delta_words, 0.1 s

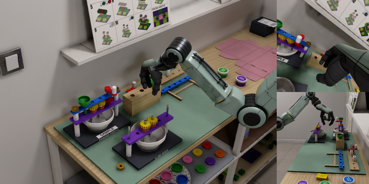R 71 812 1196, -1 100 2, -49 -2 87, 34, tips 19 30 149, 30 83 150, 8 83 150, -13 48 80. Base. Camera 1000, 1 57 82, 100 -3 0

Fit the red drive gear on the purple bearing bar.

R right 7 down 3 away 53 ccw 1 open 1t500500500i500500500m500500500r500501500 B500500500
